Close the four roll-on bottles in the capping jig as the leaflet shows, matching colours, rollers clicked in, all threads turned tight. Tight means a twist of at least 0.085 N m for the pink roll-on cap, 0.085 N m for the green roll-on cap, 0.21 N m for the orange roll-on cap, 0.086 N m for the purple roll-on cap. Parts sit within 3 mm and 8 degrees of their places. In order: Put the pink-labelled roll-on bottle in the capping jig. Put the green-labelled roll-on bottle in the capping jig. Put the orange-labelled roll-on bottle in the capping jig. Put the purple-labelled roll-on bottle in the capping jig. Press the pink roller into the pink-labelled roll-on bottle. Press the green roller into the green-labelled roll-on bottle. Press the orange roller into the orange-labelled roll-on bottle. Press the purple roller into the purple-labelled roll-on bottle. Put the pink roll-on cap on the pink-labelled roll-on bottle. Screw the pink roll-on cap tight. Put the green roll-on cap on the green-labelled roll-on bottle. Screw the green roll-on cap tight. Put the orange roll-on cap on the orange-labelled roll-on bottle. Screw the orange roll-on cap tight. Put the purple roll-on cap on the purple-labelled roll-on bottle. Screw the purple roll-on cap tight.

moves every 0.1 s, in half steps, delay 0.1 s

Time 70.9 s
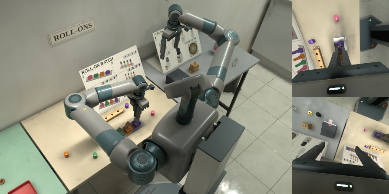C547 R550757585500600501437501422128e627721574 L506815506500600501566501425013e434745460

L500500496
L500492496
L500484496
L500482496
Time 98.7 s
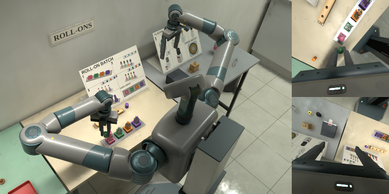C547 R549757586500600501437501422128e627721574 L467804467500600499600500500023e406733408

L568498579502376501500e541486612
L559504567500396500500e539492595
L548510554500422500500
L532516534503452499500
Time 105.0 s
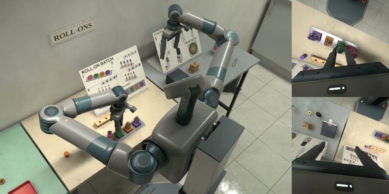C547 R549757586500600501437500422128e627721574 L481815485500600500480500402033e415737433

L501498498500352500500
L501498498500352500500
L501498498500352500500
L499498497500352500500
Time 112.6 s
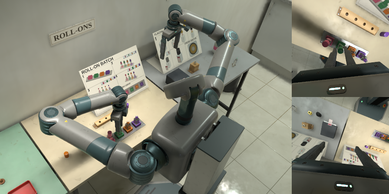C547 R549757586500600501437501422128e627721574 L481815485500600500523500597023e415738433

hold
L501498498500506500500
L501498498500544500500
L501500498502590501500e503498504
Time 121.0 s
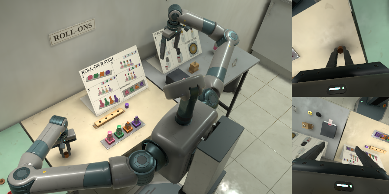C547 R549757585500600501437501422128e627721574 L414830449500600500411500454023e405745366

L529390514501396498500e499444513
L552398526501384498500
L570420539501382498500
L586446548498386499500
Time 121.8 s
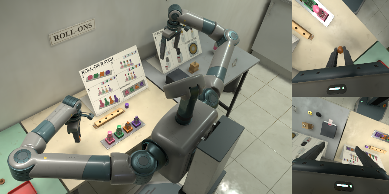C547 R549757586500600501437501422128e627721574 L432807460499600500508500400023e404733380

L599490553501392498500
L598492554501390498500
L600492555503388499500e519480609
L601492556501386498500e525476612
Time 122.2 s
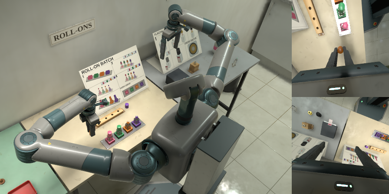C547 R549757586500600501437501422128e627721574 L448805469500600500565500424023e405729397

L602490555501386498500
L602490555501386498500
L601490556500386500500
L603492557502384501500e550474615
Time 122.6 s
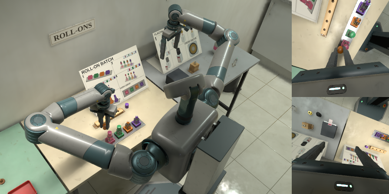C547 R549757586500600501437501422128e627721574 L465804479500600500598500479023e409725416

L607492559502382501500e558470614
L609496559503380499500e564474611
L599500553501394498500
L581510543501416498500
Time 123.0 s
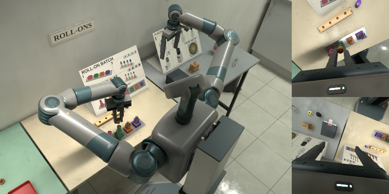C547 R549757586500600501437501422128e627721574 L482803489499600500590501544023e419720435

L552516529501446498500
L529520514
L510516503
L502512497
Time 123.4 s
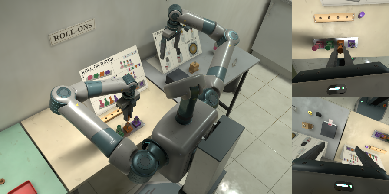C547 R549757586500600501437501422128e627721574 L493806495500600500566500575023e426720446

hold
hold
L501498498
hold
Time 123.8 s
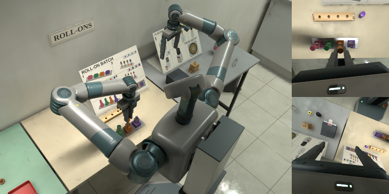C547 R549757586500600501437501422128e627721574 L493807495500600500566500575023e426721447

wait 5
L500498496
hold
hold
hold
L500508496
L500518496
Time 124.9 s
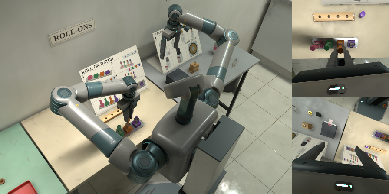C547 R549757586500600501437501422128e627721574 L494807495500600500566500575023e426721447

L500526496
L501528498
L501528498
L501528498500508500500
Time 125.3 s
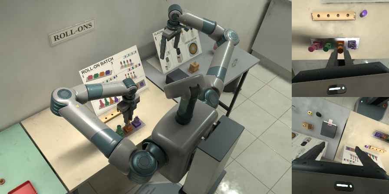C547 R549757586500600501437501422128e627721574 L493811495500600500566500575023e426724447

L499520497502548501500
L499510497502592501500e499510502
L499504497502628501500
L499504497500642500500
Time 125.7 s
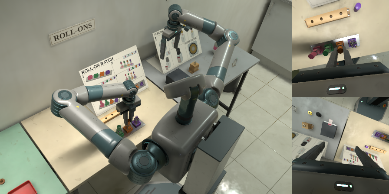C547 R549757585500600501437501422128e627721574 L494814495500600500586500552023e426727448

L499504497500648500500
L499504497500648500500
L499504497500648500500e499512502
L499504497500648500500
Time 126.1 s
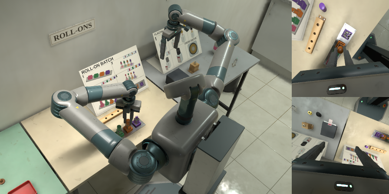C547 R549757586500600501437501422128e627721574 L493814495500600500596500471023e425728448

L499504497500650500500
L499504497500650500500
L499504497500650500500e497510498
L499504497500648500500
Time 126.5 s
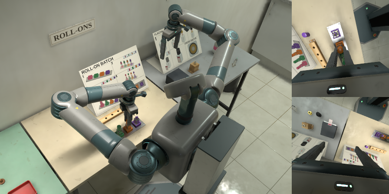C547 R549757586500600501437500422128e627720574 L493814495500600500541500409023e425729448

L501504498500648500500
L501504498500648500500
L501504498500650500500e501508503
L501504498500650500500
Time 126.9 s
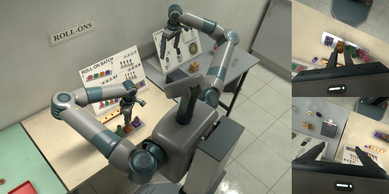C547 R549757586500600501437501422128e627721574 L493814495500600500459500409023e425731448

L502504497500650500500
L502504497500648500500
L502504497500648500500
L502504497500648500500e503510504
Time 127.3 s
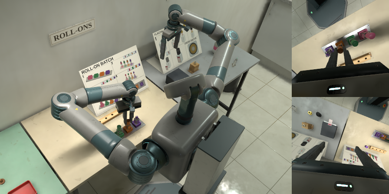C547 R549757586500600501437501422128e627720574 L493814496500600500404500471023e425731448

L502504497500642500500
L500504496500602500500
L500504496500558500500
hold
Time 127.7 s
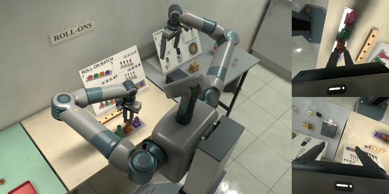C547 R549757586500600501437500422128e627720574 L494815496500600500409500541023e425732448

hold
hold
hold
L499504497500500500510
hold
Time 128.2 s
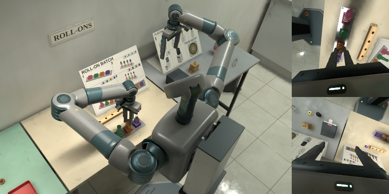C547 R549757586500600501437501422128e627720574 L494815496500600500411500546023e425733448

hold
hold
L502496497500474500500
L502496497500428500500e502492501
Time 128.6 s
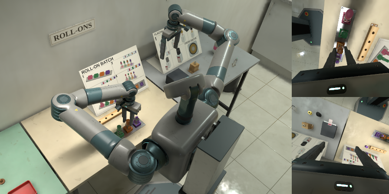C547 R549757586500600501437501422128e627720574 L493815496500600500411500546033e425733448

L502498497500388500500
L499498497500364500500
L499498497500356500500
L499498497500352500500
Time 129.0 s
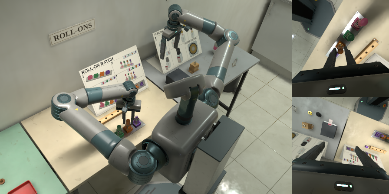C547 R549757586500600501437501422128e627721574 L494815495500600500400500496033e425732448

L499498497500352500500e500492500
L501498498500352500500
L499498497500352500500
L502498497501352498500
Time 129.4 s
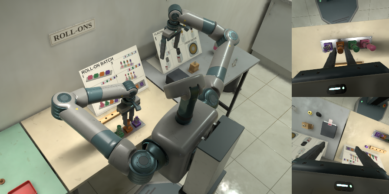C547 R549757586500600501437501422128e627721574 L493815495500600500437500422033e425731448

L500498496501352498500e499496497
L500498496501352498500
L499498497500352500500
L501498498500352500500
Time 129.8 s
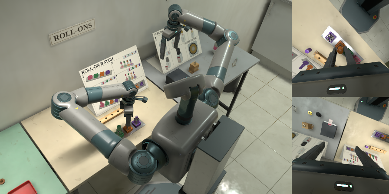C547 R549757586500600501437501422128e627721574 L493815495500600500517500401033e425730448

L501498498500352500500e502490501
L501498498500352500500
L499498497500352500500
L499498497500352500500
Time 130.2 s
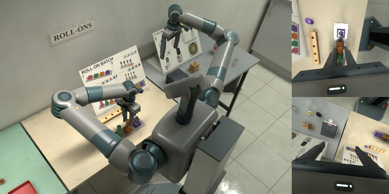C547 R549757586500600501437501422128e627721574 L493815495500600500585500448033e425729448

L500498496500352500500
L502498497500352500500
L502498497500352500500e503488502
L501498498500352500500
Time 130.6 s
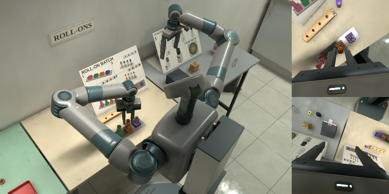C547 R549757586500600501437501422128e627721574 L493815495500600500595500530033e425728448

L499498497500352500500
L499498497500374500500
L499498497500418500500
L499498497500460500467
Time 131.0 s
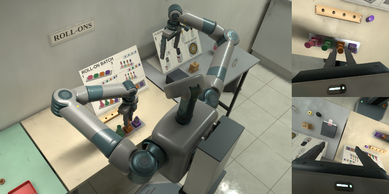C547 R549757586500600501437501422128e627721574 L493815495500600500542500591033e426726448

hold
hold
hold
L502498497502522501500
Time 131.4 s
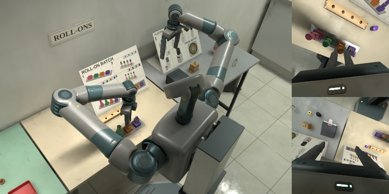C547 R549757586500600501437501422128e627721574 L493815495501600500526500597023e426726448

L502498497502566501500
L502498497502610501500e503504504
L500498496499636502500
L500498496499644502500
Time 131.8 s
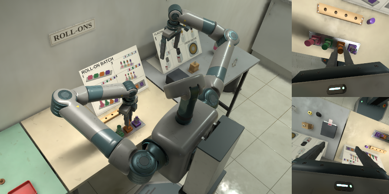C547 R549757586500600501437500422128e627721574 L493815495500600501553499585023e426726448

L500500496500646500500
L500500496498648499500
L500500496498648499500e501512503
L500500496499648502500
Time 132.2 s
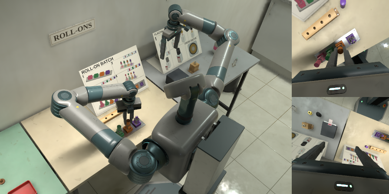C547 R549757586500600500437500422128e627720574 L493815495500600501598500518023e425728448

L500500496499648502500
L500500496499648502500
L500500496497648501500
L500500496497648501500e501506503
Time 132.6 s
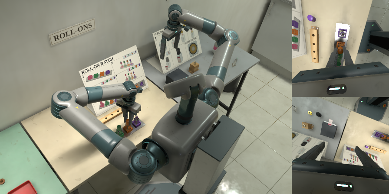C547 R549757586500600501437500422128e627720574 L493815495500600501578501438023e425729448

L500500496498648499500
L500500496500648500500
L500500496499648502500
L500500496499648502500
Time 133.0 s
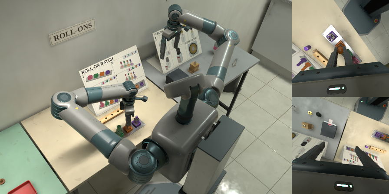C547 R549757586500600500437500422128e627720574 L493815495500600501505501400023e425730447

L500500496499648502500e504504505
L500500496499648502500
L500500496499648502500
L499500497499648502500
